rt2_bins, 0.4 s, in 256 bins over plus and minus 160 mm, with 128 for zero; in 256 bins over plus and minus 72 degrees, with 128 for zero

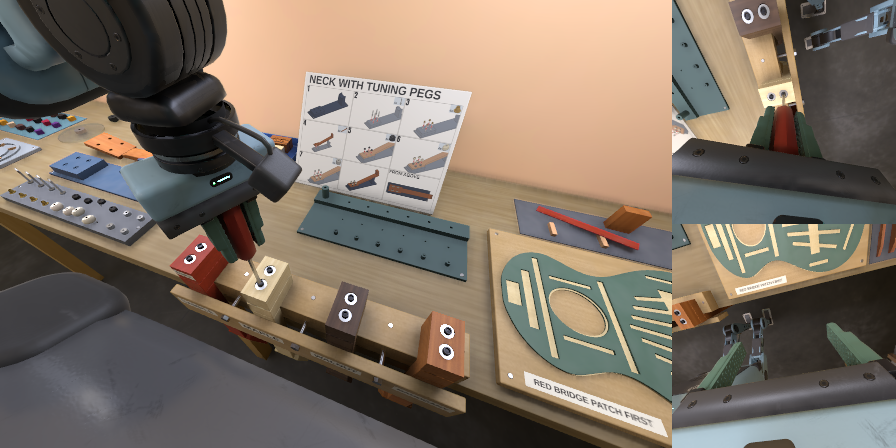R 291 -365 302, 0 0 -100, 0 -100 0, 110. L 316 192 218, 0 1 -100, -90 44 1, 26. Base. Head 20 48. Camera 188 27 448, 63 23 -74, 34 -94 0

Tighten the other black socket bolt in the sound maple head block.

0 128 128 128 128 128 128 0 128 128 124 128 128 129 254 128 128 128 128 128
